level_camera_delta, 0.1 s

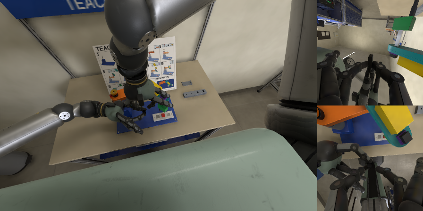R -57 375 214, 1 100 -1, 98 -1 21, 26, tips 0 -23 145, 23 103 129, 0 21 146, -23 102 129. L -69 418 212, 100 0 -7, 7 3 100, 4, tips 0 12 145, 23 -78 145, 0 -9 146, -23 -84 143. Base. Camera 1488, 0 86 51, 100 0 0

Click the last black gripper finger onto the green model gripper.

R511487512500512501493t500504500i500501500m500496500r500500500 L502503498495498500496t500487494i500500500m500519490r500495496 B500500500
